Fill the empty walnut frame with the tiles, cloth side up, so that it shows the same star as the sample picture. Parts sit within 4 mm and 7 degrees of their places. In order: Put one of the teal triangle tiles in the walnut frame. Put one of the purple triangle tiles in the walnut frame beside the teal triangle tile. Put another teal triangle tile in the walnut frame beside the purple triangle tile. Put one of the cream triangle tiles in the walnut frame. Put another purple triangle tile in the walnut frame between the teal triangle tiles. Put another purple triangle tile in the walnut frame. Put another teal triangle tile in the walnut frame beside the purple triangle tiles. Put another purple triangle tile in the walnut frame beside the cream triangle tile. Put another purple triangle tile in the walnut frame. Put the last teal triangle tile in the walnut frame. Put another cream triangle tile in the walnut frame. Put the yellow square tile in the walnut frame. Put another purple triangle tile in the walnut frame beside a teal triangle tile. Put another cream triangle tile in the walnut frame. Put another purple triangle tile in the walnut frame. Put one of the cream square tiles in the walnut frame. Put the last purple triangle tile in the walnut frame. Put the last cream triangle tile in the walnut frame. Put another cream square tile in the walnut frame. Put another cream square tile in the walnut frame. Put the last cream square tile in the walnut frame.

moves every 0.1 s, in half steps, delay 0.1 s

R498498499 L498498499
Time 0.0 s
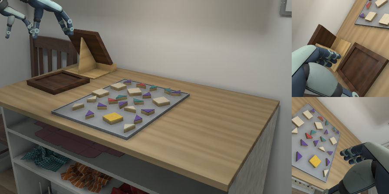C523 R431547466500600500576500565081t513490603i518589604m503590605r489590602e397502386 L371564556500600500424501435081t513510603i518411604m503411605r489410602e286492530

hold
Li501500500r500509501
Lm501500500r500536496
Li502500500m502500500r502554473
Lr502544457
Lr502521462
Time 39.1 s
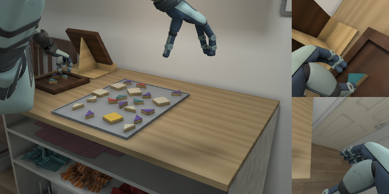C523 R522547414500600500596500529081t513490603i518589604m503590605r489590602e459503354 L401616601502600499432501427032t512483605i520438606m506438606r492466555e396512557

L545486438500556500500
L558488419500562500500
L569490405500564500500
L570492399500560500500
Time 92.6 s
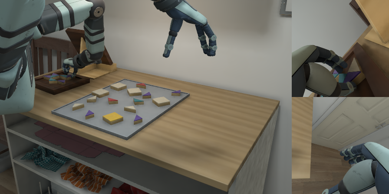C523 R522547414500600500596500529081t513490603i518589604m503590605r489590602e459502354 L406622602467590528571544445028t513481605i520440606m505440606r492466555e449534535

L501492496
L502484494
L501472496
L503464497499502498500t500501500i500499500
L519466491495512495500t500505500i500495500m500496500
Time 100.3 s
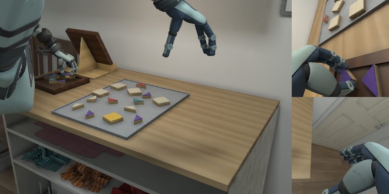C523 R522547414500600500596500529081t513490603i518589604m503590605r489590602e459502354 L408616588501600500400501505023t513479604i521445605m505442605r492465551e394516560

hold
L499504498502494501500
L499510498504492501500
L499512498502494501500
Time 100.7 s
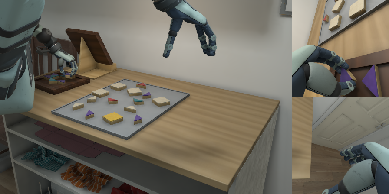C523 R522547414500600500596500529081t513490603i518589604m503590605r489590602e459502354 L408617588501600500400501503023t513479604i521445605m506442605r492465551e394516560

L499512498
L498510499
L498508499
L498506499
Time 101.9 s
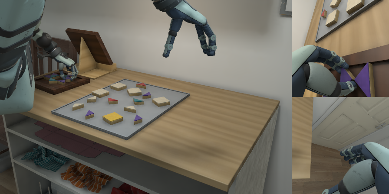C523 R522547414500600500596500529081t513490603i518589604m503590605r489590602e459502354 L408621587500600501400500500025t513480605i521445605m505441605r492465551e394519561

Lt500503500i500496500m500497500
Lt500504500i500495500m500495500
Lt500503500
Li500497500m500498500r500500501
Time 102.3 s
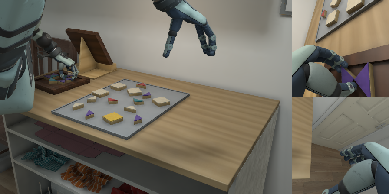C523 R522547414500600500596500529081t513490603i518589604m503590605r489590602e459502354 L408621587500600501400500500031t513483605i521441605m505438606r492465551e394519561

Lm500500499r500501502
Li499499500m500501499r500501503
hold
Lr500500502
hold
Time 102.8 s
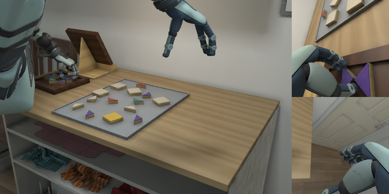C523 R522547414500600500596500529081t513490603i518589604m503590605r489590602e459502354 L408621587500600501400500500034t513484605i520438605m505437605r492466554e394519561

hold
L499492498
L499484498
L499478498
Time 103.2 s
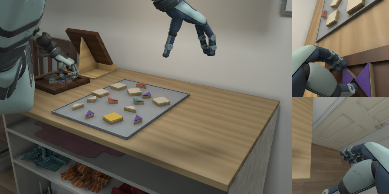C523 R522547414500600500596500529081t513490603i518589604m503590605r489590602e459502354 L408620587500600501400500500034t513484605i520438605m505437605r492466555e394518561

L499476496500502500500t500498500i500502500m500501500
L507476491500514500500t500497500i500501500
L516480486500528500500t500495499i500502500m500502500r500500498
L537484473500542500500t499499500r500500501
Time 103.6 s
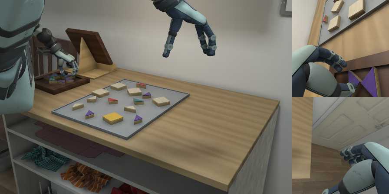C523 R521547414500600500596500529081t513490603i518589604m503590605r489590602e459502354 L409616586500600501400500507032t513482605i520439605m505438605r492466555e395516559

L558484458500554500500r500500501
L572486446500558500500
L582490440500560500500
L587492435498560499500
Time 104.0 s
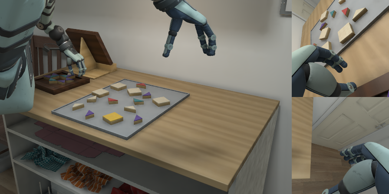C523 R522547414500600500596500529081t513490603i518589604m503590605r489590602e459502354 L420613579501600501408500540030t512482605i520440605m505439605r492466556e404514557

L590494432498562499500
L590496432500562500500
L594498431500562500500
L596500432500560500500
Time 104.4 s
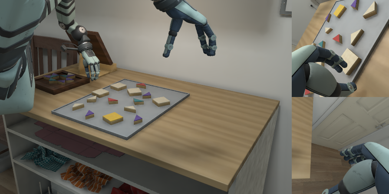C523 R522547414500600500596500529081t513490603i518589604m503590605r489590602e459502354 L441613563500600501440500580030t512482605i520440605m505439605r492466556e420513550

L594500431500560500500
L595502429500560500500
L593504431498560499500
L590504434498560499500
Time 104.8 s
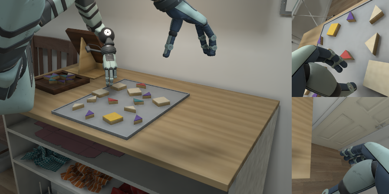C523 R522547414500600500596500529081t513490603i518589604m503590605r489590602e459502354 L462613548500600500480500598030t512482605i520440605m505439605r492466556e435516541

L589506436500560500500
L584508439500560500500
L576510445501558498500
L561512455501552498500
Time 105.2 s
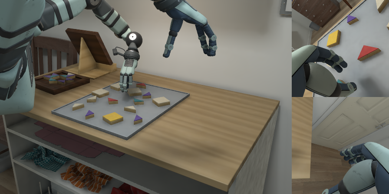C523 R522547414500600500596500529081t513490603i518589604m503590605r489590602e459502354 L481615534499600500525500597030t512482605i520440605m505439605r492466556e446526535

L545512467500544500500
L527512479500536500500
L513510489501526498500
hold
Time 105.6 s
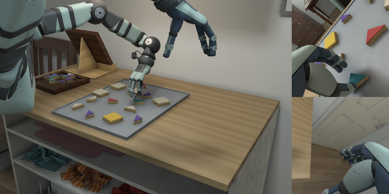C523 R522547414500600500596500529081t513490603i518589604m503590605r489590602e459502354 L490618528500600500553500585030t512482605i520440605m505439605r492466556e450539534

L499502498500504500500
L496500499
hold
hold
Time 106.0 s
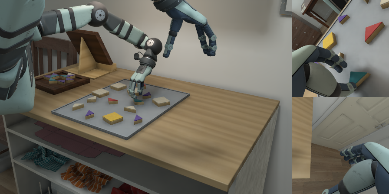C523 R522547414500600500596500529081t513490603i518589604m503590605r489590602e459502354 L490618528500600500556500583030t512482605i520440605m505439605r492466556e451541534

hold
L494498498
hold
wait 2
L496510499
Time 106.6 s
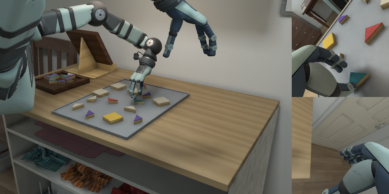C523 R522547414500600500596500529081t513490603i518589604m503590605r489590602e459502354 L490618528500600500556500583030t512482605i520440605m505439605r492466556e451541534

L494520498
L496524499
L496520499t500498500i500501500m500501500
L496516499t500497500
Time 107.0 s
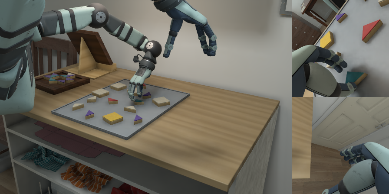C523 R522547414500600500596500529081t513490603i518589604m503590605r489590602e459502354 L490622528500600500556500583030t512482605i520440605m505439605r492466556e452543534

L498510499t501494499i500503500m500502500r500500498
Lt500499500i501500500m500499500r500500499
Lt500501500i501500500m500501500r500500501
Li500499500r500500501
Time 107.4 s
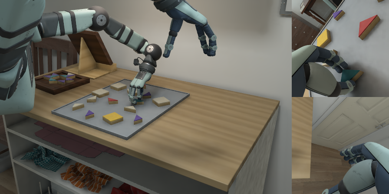C523 R522547414500600500596500529081t513490603i518589604m503590605r489590602e459502354 L490624528500600500556500583024t513478604i520442605m505440605r492466555e452545534

Lt500497500i499504500m500503500
Lt500495500i499505500m500506500
Li500505500m500509500
Lt500496500i500505500m500504500
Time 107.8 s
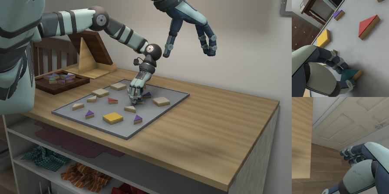C523 R522547414500600500596500529081t513490603i518589604m503590605r489590602e459502354 L490624528500600500556500583020t513477605i520445605m505444605r492466556e452545534

Lt500499500i500501500m500499500
Lt501493498i499502499m500500499r500500498
L496496499m500501499
L496488499t500495499i500503499m500503499r500500497
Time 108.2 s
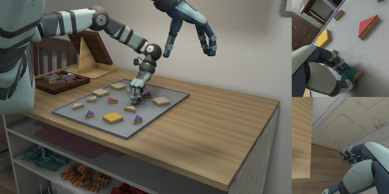C523 R522547414500600500596500529081t513490603i518589604m503590605r489590602e459502354 L490624528500600500556500583018t513476605i520446606m505445605r492466555e452545534

L496476499i500504499
L496466499r500500498
L496462499r500499498
L496466499
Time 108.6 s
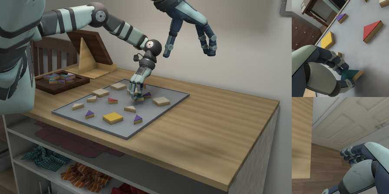C523 R522547414500600500596500529081t513490603i518589604m503590605r489590602e459502354 L490619528500600500556500583018t513476605i520446605m505445605r492466552e451542534

L496476499
hold
hold
hold
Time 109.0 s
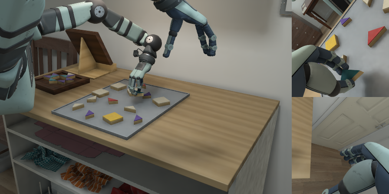C523 R522547414500600500596500529081t513490603i518589604m503590605r489590602e459502354 L490615528500600500556500583018t513476605i520446605m505445605r492465551e451538534

B497502500
B486507499
B472515499
L487494501 B460521499
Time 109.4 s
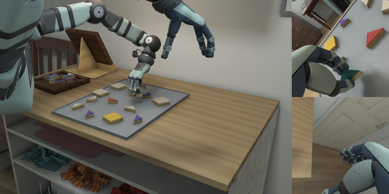C523 R519548414499600500596501529081t513490603i518589604m503590605r489590602e456502354 L487616528499600500556500583018t513476605i520446605m505445605r492465551e448538534

B453525498
B453525498
B458522498
B469517499
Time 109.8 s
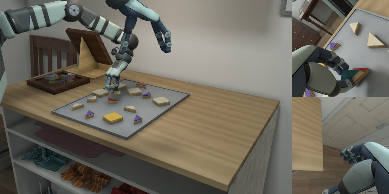C523 R495546418501600500596499528081t513490603i518589604m503590605r489590602e435502358 L464614532500600500557500582018t513476605i520446605m505445605r492465551e428538538

Lt501494499 B483509500
hold
hold
hold
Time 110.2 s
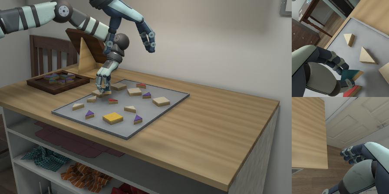C523 R488547420500600500596500528081t513490603i518589604m503590605r489590602e426502360 L457615534500600500557500582017t513476605i520446605m505445605r492465551e419539540

hold
hold
hold
hold
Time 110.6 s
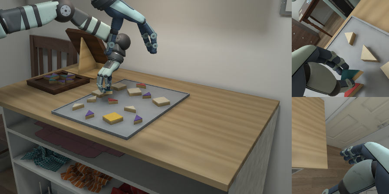C523 R489547419500600500596500528081t513490603i518589604m503590605r489590602e426502360 L458615533500600500557500582017t513476605i520446605m505445605r492465551e419538540

hold
L487498509500484500500
R496498499 L471494523498468499500e482462512
L445490547496452501500e466448526
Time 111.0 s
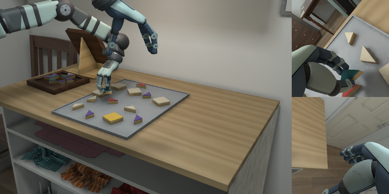C523 R490547419500600500596500528081t513490603i518589604m503590605r489590602e426502360 L457615535500600500550500587017t513476605i520446605m505445605r492465551e419537540

L423488567495444503500
L410488582493440502500
L405488585491440502500
L402488588488440499500
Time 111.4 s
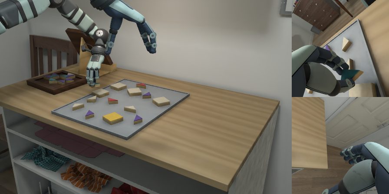C523 R489547419500600500596500528081t513490603i518589604m503590605r489590602e426502359 L441613550499600495511505599017t513476605i520446605m505445605r492465551e409526547

L402490587488442499500
L400492588486442498500
L402492588487442496500
L402494588485440494500e360520560
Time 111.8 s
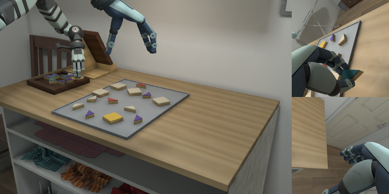C523 R489547419500600500596500528081t513490603i518589604m503590605r489590602e426502360 L421611569505599486469514594017t513476605i520446605m505445605r492465551e390523561

L408496582484440491500e356528546
L421502565486446490500e379534532
L435508552488454490500
L462510531492464491500
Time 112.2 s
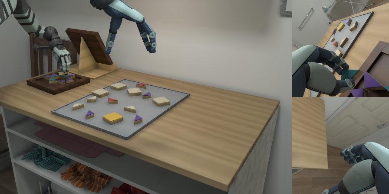C523 R489547419500600500596500528081t513490603i518589604m503590605r489590602e426502360 L403610585518596480435527571017t513476605i520446605m505445605r492465551e361528572

L479510515493474494500
L490506505497486497500
hold
hold
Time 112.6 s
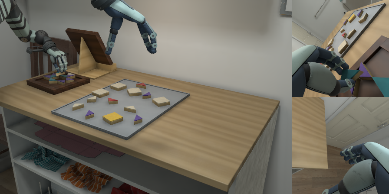C523 R489547419500600500596500528081t513490603i518589604m503590605r489590602e426503360 L399612589525595480426532558017t513476605i520446605m505445605r492465551e352533573

hold
hold
hold
L501496498501500498500
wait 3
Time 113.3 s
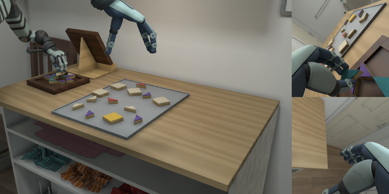C523 R489547419500600500596500528081t513490603i518589604m503590605r489590602e426502360 L399612589526594480426533559017t513476605i520446605m505445605r492465551e352533573

L499514496502500501500
L499528496
L499528496501500502500
L499518498
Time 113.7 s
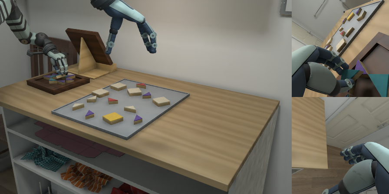C523 R489547419500600500596500528081t513490603i518589604m503590605r489590602e426502360 L400616589526595481426532559017t513476605i520446605m505445605r492465551e352535573

L499514498
L497512497t501496499i499502500m500502500
L499508498t500499500i500501500m500501500
Lt500501500i500500499m500499500
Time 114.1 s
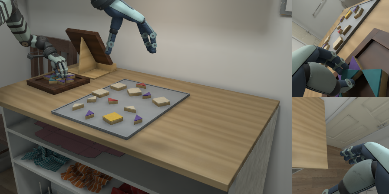C523 R489547419500600500596500528081t513490603i518589604m503590605r489590602e426502360 L399620589525595481425531559018t513476605i520446606m505445605r492465551e353537574

L498500499i500499500
L499500498t500501500m500499500
L504498493t500501500i500498500m500498500
L509496490t500503500i500497500m500497500
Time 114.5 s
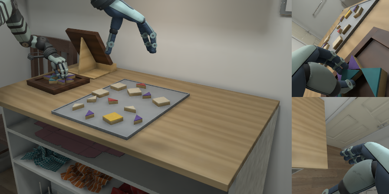C523 R489547419500600500596500528081t513490603i518589604m503590605r489590602e426502360 L400620589525595481425531559021t513477605i520444606m505444605r492465551e352538574

L509496490t500504500i500496500m500496500
L506496493r500500502
Lm500499500r500501503
hold
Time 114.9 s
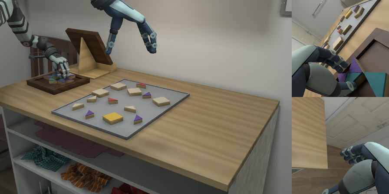C523 R489547419500600500596500528081t513490603i518589604m503590605r489590602e426502360 L402620587525595481425531559028t513481605i520441605m505440605r492465552e354536574

Lr500501502
Lr500500502
hold
L496492499
L494484500
L496476501
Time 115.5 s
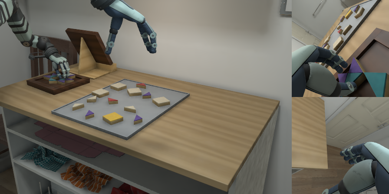C523 R489547419500600500596500528081t513490603i518589604m503590605r489590602e426502360 L401619588525595481425531559028t513481605i520440605m505440605r492466555e354536574

L501470496500502500500i500499500m500499500
L521470479505506504500t500504500i500496500m500496500
L541472460508510509500i500495500m500495500
L562480443509512511500
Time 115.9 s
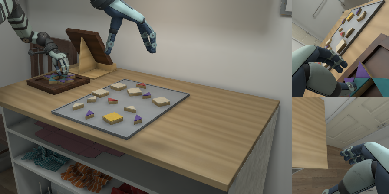C523 R489547419500600500596500528081t513490603i518589604m503590605r489590602e426502360 L403614587524595482426530561030t513482605i520439605m505439605r492466555e356531572

L576486430509510511500
L582490424508510509500
L580494425508510509500
L580496425509510507500
